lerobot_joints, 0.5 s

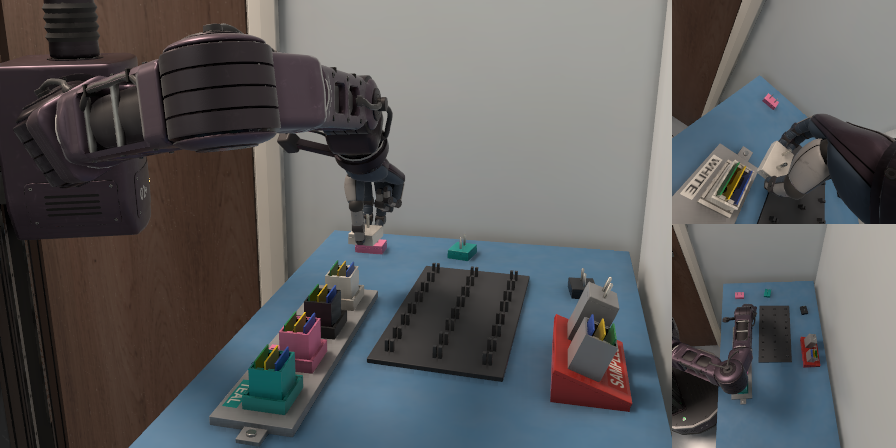R joints 117 57 -116 127 96 -42 5, 411 -95 101, 1 0 -100, 46 89 0, 39, tips 12 14 104, 20 65 106, 5 65 105, -9 35 47, -18 35 43. Torso joints 500. Base. Camera 265 -1029 400, 11 95 -29, 99 -12 -2
{"j1.pos": 116.7, "j2.pos": 57.3, "j3.pos": -116.3, "j4.pos": 127.1, "j5.pos": 96.0, "j6.pos": -41.9, "j7.pos": 4.9, "grip.pos": 48, "thumb_x.pos": 12.1, "thumb_y.pos": 13.6, "thumb_z.pos": 104.3, "index_x.pos": 19.8, "index_y.pos": 64.7, "index_z.pos": 105.5, "middle_x.pos": 4.8, "middle_y.pos": 64.8, "middle_z.pos": 105.3, "ring_x.pos": -8.7, "ring_y.pos": 35.0, "ring_z.pos": 47.1, "little_x.pos": -18.3, "little_y.pos": 34.8, "little_z.pos": 42.7, "t1.pos": 500.0, "forward.pos": 0.0, "left.pos": 0.0, "turn_left.pos": 0.0}

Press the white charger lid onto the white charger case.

{"j1.pos": 115.5, "j2.pos": 63.9, "j3.pos": -118.2, "j4.pos": 133.0, "j5.pos": 95.8, "j6.pos": -42.2, "j7.pos": -2.0, "grip.pos": 30, "thumb_x.pos": 14.5, "thumb_y.pos": 36.7, "thumb_z.pos": 99.3, "index_x.pos": 18.8, "index_y.pos": 52.3, "index_z.pos": 103.4, "middle_x.pos": 4.5, "middle_y.pos": 53.4, "middle_z.pos": 102.3, "ring_x.pos": -8.9, "ring_y.pos": 35.2, "ring_z.pos": 46.9, "little_x.pos": -17.7, "little_y.pos": 34.0, "little_z.pos": 43.3, "t1.pos": 499.8, "forward.pos": -0.1, "left.pos": 0.1, "turn_left.pos": 0.0}
